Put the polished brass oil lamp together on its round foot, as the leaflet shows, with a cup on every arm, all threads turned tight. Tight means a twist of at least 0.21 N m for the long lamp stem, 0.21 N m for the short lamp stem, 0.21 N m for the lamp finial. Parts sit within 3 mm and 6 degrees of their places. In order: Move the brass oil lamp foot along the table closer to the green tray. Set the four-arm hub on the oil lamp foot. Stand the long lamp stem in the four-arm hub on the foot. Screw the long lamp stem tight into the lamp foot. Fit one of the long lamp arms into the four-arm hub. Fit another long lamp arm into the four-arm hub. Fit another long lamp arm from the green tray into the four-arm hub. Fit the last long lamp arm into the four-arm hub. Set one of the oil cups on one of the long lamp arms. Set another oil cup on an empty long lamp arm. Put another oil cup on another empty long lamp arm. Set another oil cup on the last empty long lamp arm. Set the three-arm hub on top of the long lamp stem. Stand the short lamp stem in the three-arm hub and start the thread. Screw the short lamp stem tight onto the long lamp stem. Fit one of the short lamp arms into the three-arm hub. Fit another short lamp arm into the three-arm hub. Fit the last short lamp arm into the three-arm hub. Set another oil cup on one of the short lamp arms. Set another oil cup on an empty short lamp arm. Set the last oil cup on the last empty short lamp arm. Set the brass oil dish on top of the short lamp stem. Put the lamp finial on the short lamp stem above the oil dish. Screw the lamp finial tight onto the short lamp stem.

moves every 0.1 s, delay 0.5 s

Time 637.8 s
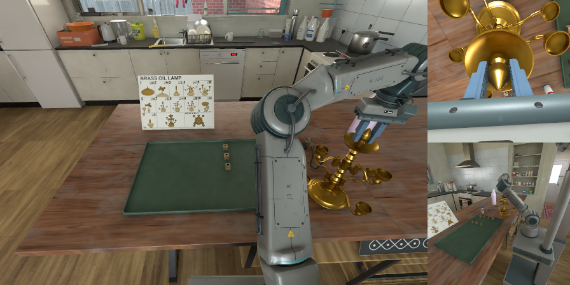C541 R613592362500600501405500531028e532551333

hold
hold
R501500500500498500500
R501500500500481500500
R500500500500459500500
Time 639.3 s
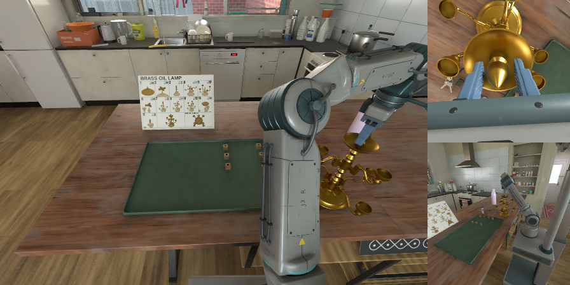C541 R613592362500600501429501430039e534543324

R500500500500440500500
R500500499500440500500
R500500500500441499500e508494489
R500500501500441499500
R500500500500441499500
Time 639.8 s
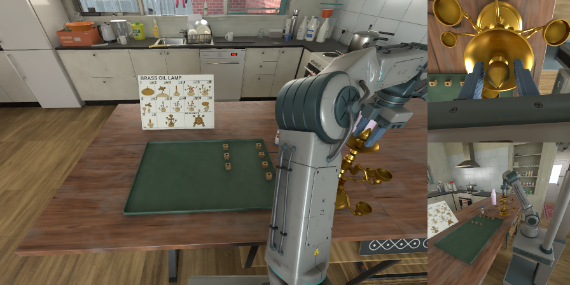C541 R613592362500600501533501406039e540536313

R500500500501441500500
R500500499500441500500
R500500500500440500500
R500500500500440499500e505497494
R500499500501441499500
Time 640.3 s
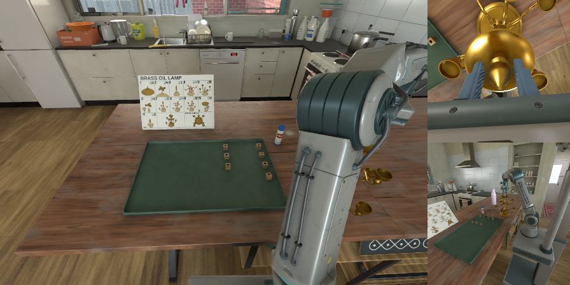C541 R613592362500600500598500480039e545532307

R500500500501441499500
R500500500500441500500
R501500500500440499500
R500499500500440499500
R500499499500440499500
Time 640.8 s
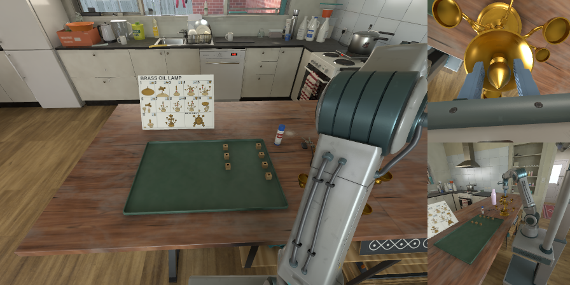C541 R613592362500600500575500566039e548531303

R500500500500442500500
R500501501500459500500
R500500500500481500500
hold
hold
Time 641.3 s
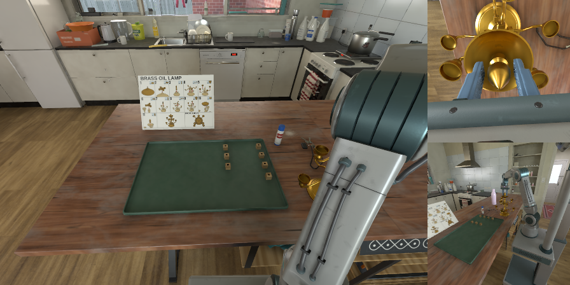C541 R613592362500600501482499598039e551530300

R500500500500501500484
hold
hold
hold
R500500500500501500500
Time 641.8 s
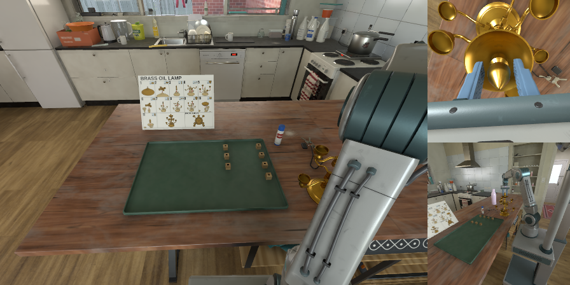C541 R613592362500600500439500579039e553530298

R500500500500518500494e496501504
R500500500500540501500
R500500500500556501500
R500500500500559501500
R500500500500560500500
R500500500500560500500
